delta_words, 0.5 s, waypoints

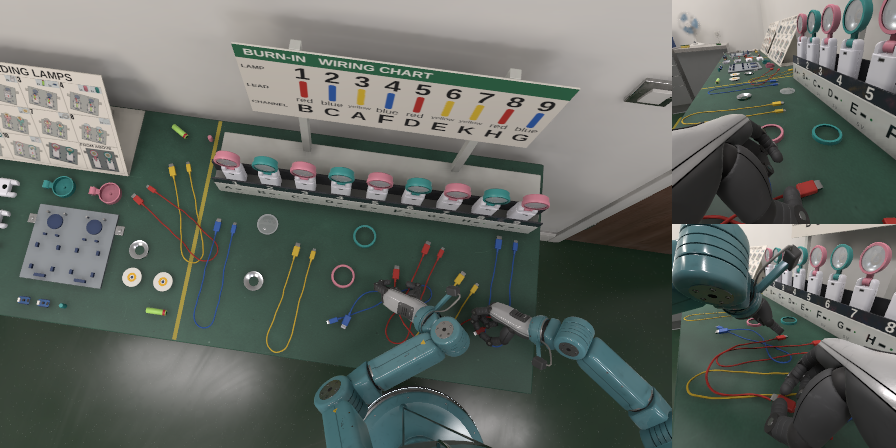R 344 1296 60, -52 79 -32, -53 0 85, 1, tips 18 34 107, 18 57 108, 6 44 68. L 160 1310 182, 6 80 60, 100 -1 -9, 21, tips 16 -21 107, 17 -71 108, 6 -44 74. Base. Camera 1357, 1 97 24, 100 -1 0

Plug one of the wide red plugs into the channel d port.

R right 0 close 1t500504499i500497499m500500500 L right 2 down 17 near 5 ccw 2 close 2t500499500i500504500m500500500 B500501500
